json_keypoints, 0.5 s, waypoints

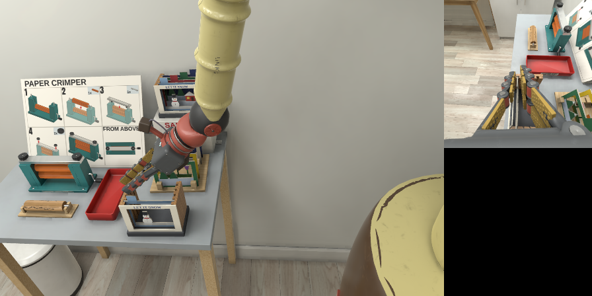R 680 -198 172, 74 17 -65, 23 -97 1, 10. Base. Camera 281 300 719, 24 -75 -62, -97 -24 -8
{"arm": {"points": [591.2, -218.2, 249.5, 676.7, -183.4, 171.4, 683.7, -212.6, 171.9]}, "base": [0.0, 0.0, 0.000]}

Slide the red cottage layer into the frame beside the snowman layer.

{"arm": {"points": [615.2, -291.1, 274.1, 663.0, -225.7, 183.7, 687.4, -252.2, 184.6]}}
